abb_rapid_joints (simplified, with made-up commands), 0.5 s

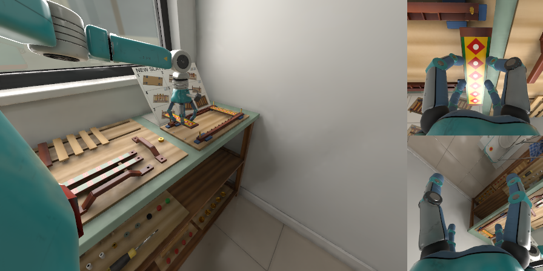R joints 92 30 -51 85 94 -113 -14, 445 -61 394, 0 0 -100, 0 100 0, 126, tips 0 -73 123, 72 0 123, 0 72 123, -72 0 123. L joints 44 66 -51 78 -101 80 -117, 477 476 87, -2 0 -100, -70 -72 1, 55, tips 0 34 122, 34 0 122, 0 -34 122, -36 0 123. Torso joints 535. Base. Head 42 32. Camera 143 60 331, 63 57 -53, 67 -74 0
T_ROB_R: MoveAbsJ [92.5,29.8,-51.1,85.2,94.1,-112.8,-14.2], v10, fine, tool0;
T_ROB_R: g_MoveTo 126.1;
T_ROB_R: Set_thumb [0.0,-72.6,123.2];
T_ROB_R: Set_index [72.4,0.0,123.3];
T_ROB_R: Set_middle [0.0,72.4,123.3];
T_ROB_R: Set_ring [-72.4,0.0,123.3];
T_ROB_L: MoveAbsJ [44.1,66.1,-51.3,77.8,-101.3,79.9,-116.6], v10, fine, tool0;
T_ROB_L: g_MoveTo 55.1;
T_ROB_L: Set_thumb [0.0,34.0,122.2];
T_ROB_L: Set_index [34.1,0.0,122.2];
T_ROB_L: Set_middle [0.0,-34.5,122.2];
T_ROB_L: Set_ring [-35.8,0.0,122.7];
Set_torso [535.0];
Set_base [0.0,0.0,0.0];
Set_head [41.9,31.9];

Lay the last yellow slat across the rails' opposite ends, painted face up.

T_ROB_L: MoveAbsJ [48.8,54.9,-54.3,62.3,-104.6,77.5,-120.9], v150, fine, tool0;
T_ROB_L: g_MoveTo 39.7;
T_ROB_L: Set_thumb [0.0,25.0,120.1];
T_ROB_L: Set_index [19.2,0.0,118.1];
T_ROB_L: Set_middle [0.0,-19.6,117.4];
T_ROB_L: Set_ring [-18.8,0.0,117.7];
Set_base [-0.1,0.0,0.0];
